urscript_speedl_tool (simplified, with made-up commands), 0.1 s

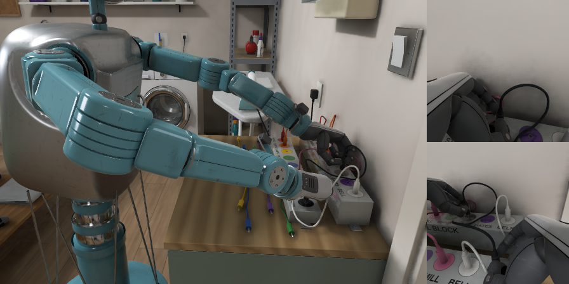R 217 384 633, 12 71 69, 99 -1 -16, 1, tips 18 34 106, 18 57 108, 6 44 65. L 331 353 720, 30 70 -64, -91 2 -41, 1, tips 18 -34 106, 18 -57 108, 7 -44 66. Base. Camera 436, 0 37 93, 100 0 0

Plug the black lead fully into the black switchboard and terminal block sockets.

right: speedl(in_tool([-0.006, -0.001, 0.006, 0.00, 0.00, 0.00]), a=5)
right: rq_move(255)
right: set_thumb([0.005, 0.021, -0.015])
right: set_index([0.009, -0.021, -0.015])
right: set_middle([0.000, 0.009, -0.011])
left: speedl(in_tool([-0.007, 0.003, 0.011, 0.00, 0.00, 0.00]), a=5)
left: rq_move(255)
left: set_thumb([0.007, -0.026, -0.016])
left: set_index([0.006, 0.021, -0.016])
left: set_middle([0.000, 0.000, 0.000])
set_base([0.000, 0.000, 0.00])
